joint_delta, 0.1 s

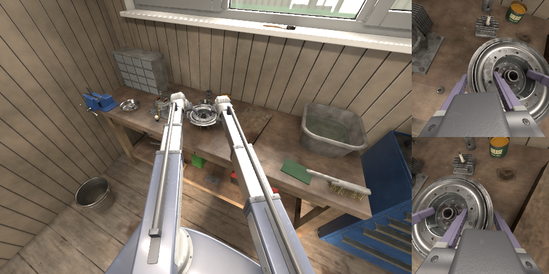R joints -35 168 191 -1 -54 20, 791 341 114, 49 31 -82, 31 -93 -17, 60. L joints 29 123 106 16 -58 -12, 738 494 113, 58 6 -82, 33 -93 16, 60. Torso joints 701. Camera 36 39 772, 61 31 -73, 45 -89 0

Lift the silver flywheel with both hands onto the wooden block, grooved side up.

R510498497507505491490 L472498498501508517490 T501
